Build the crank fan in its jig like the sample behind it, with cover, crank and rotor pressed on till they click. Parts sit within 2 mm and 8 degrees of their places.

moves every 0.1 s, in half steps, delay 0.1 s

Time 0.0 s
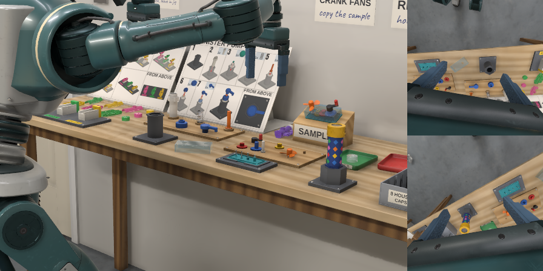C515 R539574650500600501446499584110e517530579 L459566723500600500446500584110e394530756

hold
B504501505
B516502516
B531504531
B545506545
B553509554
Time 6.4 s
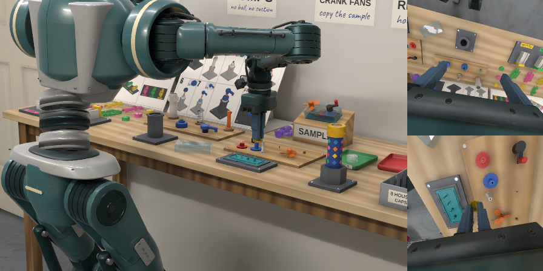C515 R537626706500600500564500577010e557548636 L456566768500600500423500564110e384530779

R460512458
R477514475
hold
hold
hold
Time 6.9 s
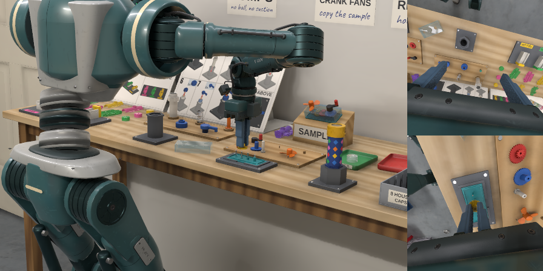C515 R529628699500600499564501577010e558549634 L456566768500600500423500564110e384529779

R500502500
R498506501502500499500
R497510500
R497510500
R498510501
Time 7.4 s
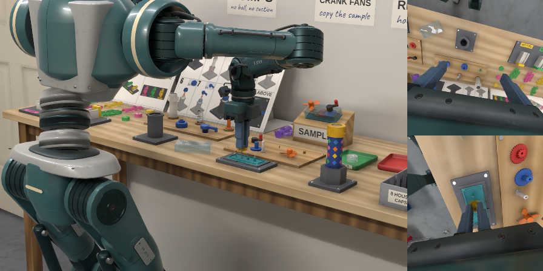C515 R529629699500600500564500577010e557550634 L456566768500600500423500564110e384529779

R501510502
R500510500
R500512500
R500512500
R500510500
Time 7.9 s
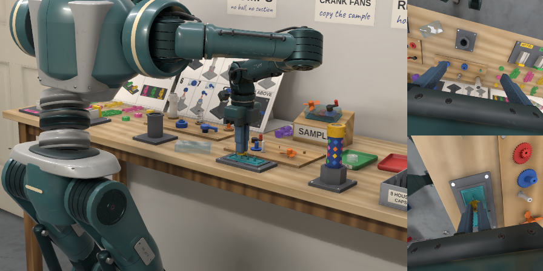C515 R529632699500600500564500577010e557552635 L456566768500600500423500564110e384529779

R500510500
R500510500
R500508500
hold
hold
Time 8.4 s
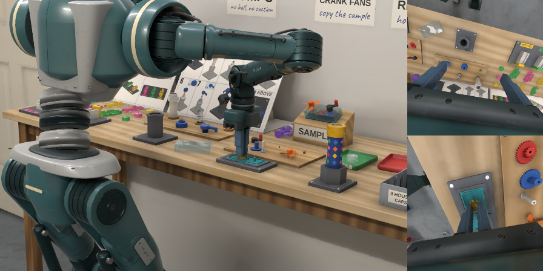C515 R529634699500600500564500577010e557553635 L456566768500600500423500564110e384529779

hold
hold
R500502500500500500513
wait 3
R500490500
R500474500
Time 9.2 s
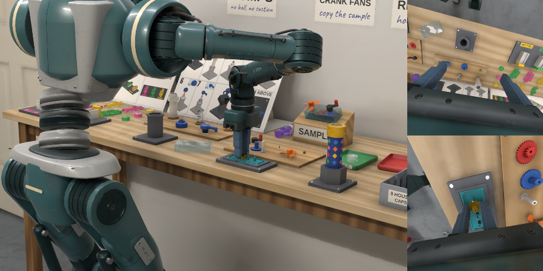C515 R528634699500600500564500577023e557552635 L456566768500600500423500564110e384529779

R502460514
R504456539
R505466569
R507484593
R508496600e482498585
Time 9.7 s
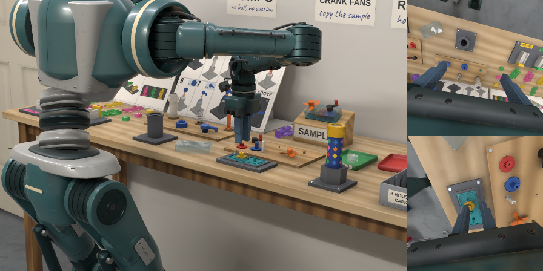C515 R530625709500600500564500577023e556550645 L456566768500600500423500564110e384529779

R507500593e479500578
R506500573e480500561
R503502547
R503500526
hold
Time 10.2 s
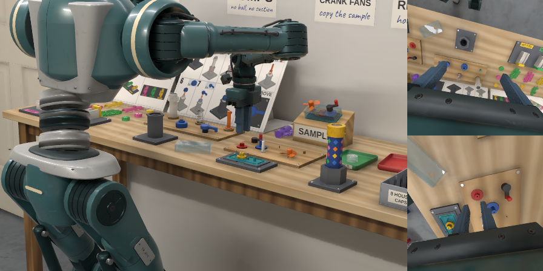C515 R531625729500600500564500577023e552550660 L456566768500600500423500564110e384530779

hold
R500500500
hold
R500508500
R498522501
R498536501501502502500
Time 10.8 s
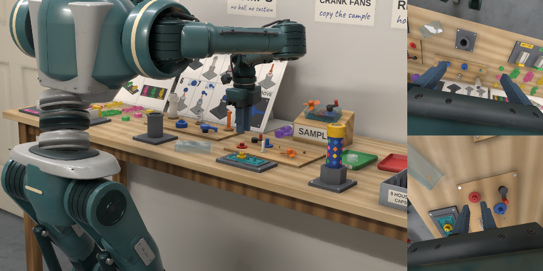C515 R531627729500600500564500577023e551551660 L456566768500600500423500564110e384530779

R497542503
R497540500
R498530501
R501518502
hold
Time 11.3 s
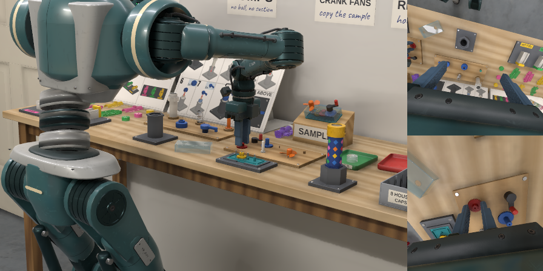C515 R531636730500600500565500576023e550556662 L456566768500600500423500564110e384530779

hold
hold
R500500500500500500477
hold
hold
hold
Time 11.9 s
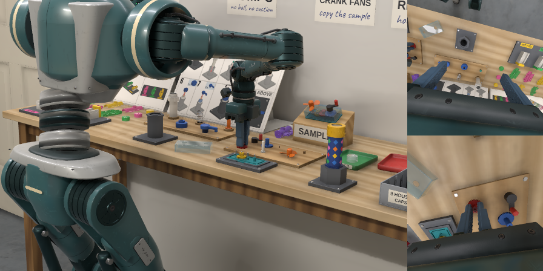C515 R531636729500600500565500576010e550556662 L456566768500600500423500564110e384530779

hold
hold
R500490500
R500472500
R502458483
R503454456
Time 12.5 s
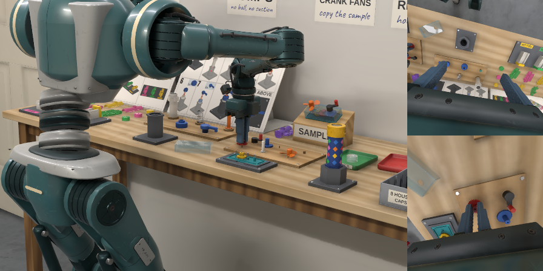C515 R531631728500600500565500576010e552553660 L456566768500600500423500564110e384530779

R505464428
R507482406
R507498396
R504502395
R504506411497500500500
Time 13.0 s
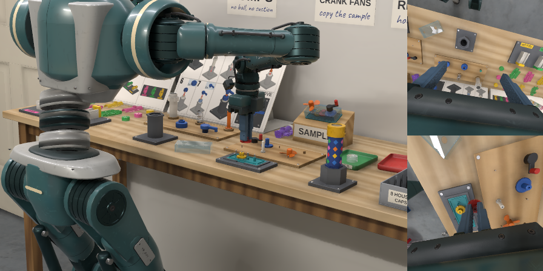C515 R532626704500600501565499576010e557550636 L456566768500600500423500564110e384530779

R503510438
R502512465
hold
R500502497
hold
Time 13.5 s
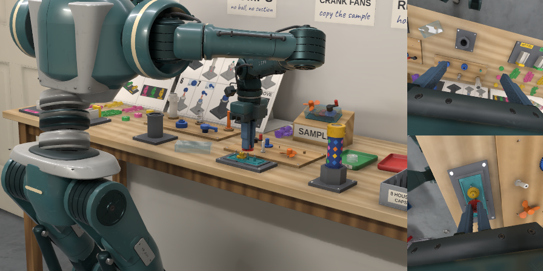C515 R533628695500600500565500576010e558550629 L456566768500600500423500564110e384530779

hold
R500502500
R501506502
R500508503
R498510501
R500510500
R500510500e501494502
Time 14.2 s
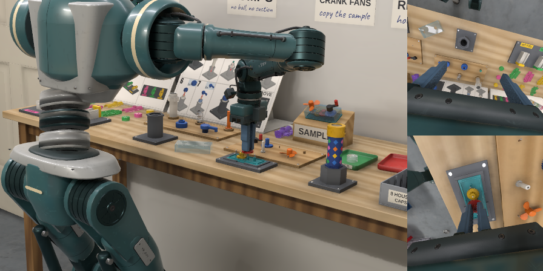C515 R533630695500600500565500576010e558551629 L456566768500600500423500564110e384530779

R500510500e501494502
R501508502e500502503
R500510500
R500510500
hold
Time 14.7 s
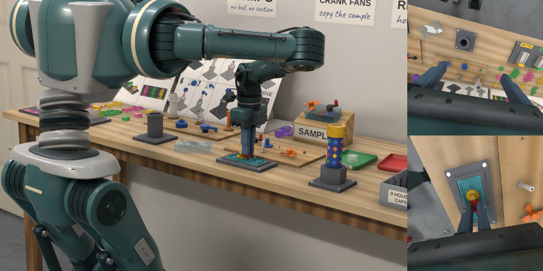C515 R533633695500600500565500576010e558551630 L456566768500600500423500564110e384530779

hold
hold
R500502500
R500502500500500500513
R500500500
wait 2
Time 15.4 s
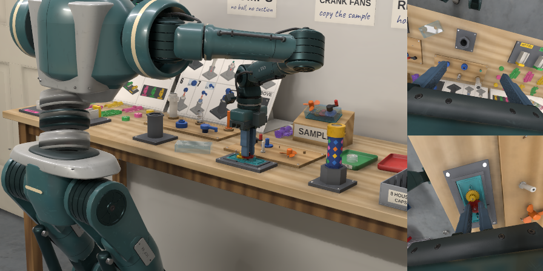C515 R533633695500600500565500576023e558551630 L456566768500600500423500564110e384530779

R500496500
R500482500
R502466506
R513458528
R525458558
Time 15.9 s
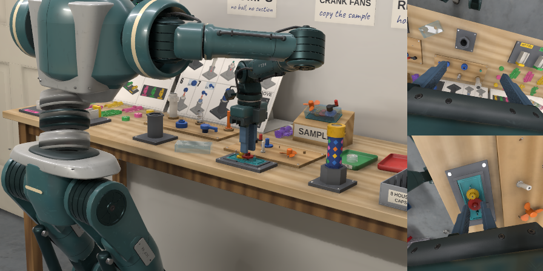C515 R533628696500600500565500576023e558549631 L456566768500600500423500564110e384530779

R535474580
R540492592
R541500596
R541500596e481500583
R536500587
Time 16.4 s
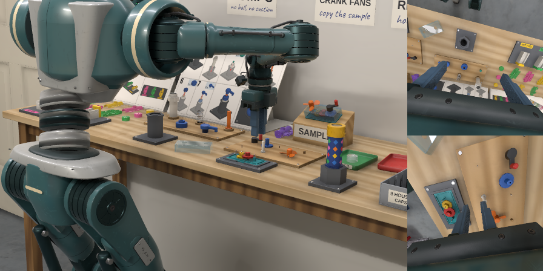C515 R544624721500600499565501576023e555549650 L456566768500600500423500564110e384529779

R532500573
R522502549
R513500528
R505500512
hold
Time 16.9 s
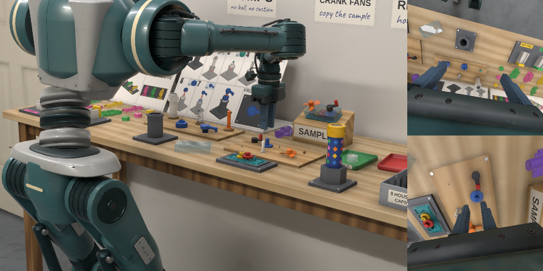C515 R550624733500600499565500576023e551550661 L456566768500600500423500564110e384529780

hold
hold
hold
hold
R503516500501498502500
R503530500
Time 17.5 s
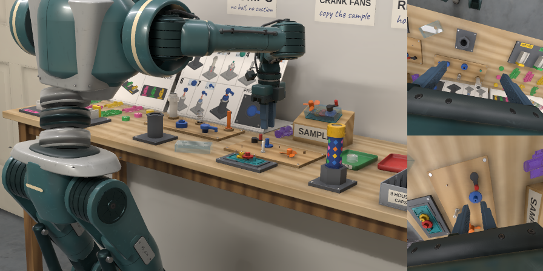C515 R550625733500600500564500576023e551551661 L456566768500600500423500564110e384529780

R502542499500500500500
R500542500
R500536500
R500524500
R500512500
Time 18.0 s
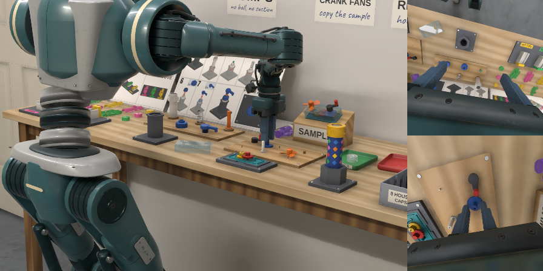C515 R550635733500600500564500576023e550555662 L456566768500600500423500564110e384529780

R500504500
hold
hold
R500500500500500500477
hold
hold
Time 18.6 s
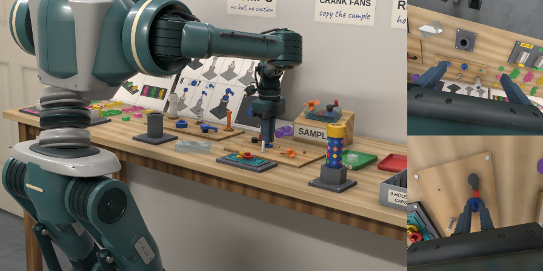C515 R550635733500600500564500577011e550556662 L456566768500600500423500564110e384529780

hold
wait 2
R500490500
R500474500
R497458487
R491452464
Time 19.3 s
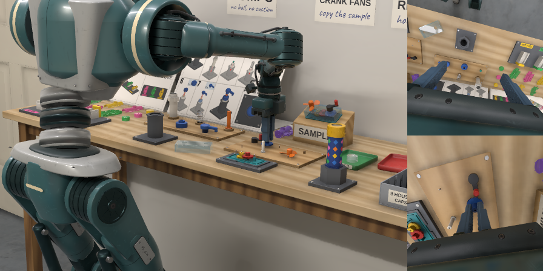C515 R550631733500600500564500577010e551553660 L456566768500600500423500564110e384529780

R483460436
R475480414
R471496402
R470502398
R471502399
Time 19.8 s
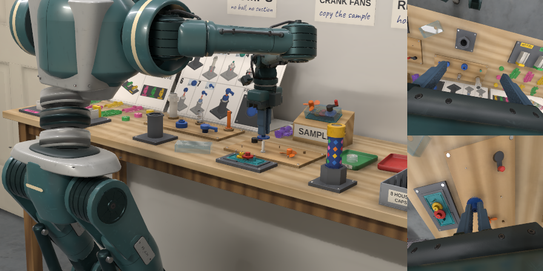C515 R544625713500600501564499577010e557549639 L456566768500600500423500564110e384529780

R471502402e505492418
R476508418
R482514444
R490514469
R497508487
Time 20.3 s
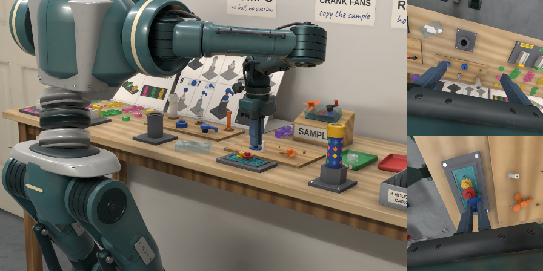C515 R537626692500600500564500577010e557549623 L456566768500600500423500564110e384529780

hold
R500500500
hold
R500502500
R501506502
R500510503
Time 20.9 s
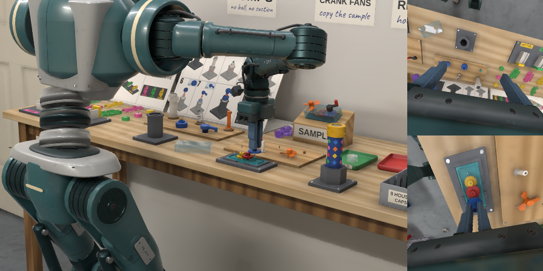C515 R537627691500600500564500576010e557549623 L456566768500600500423500564110e384529780

R498512501
R500512500
R500512500
R498512501
hold
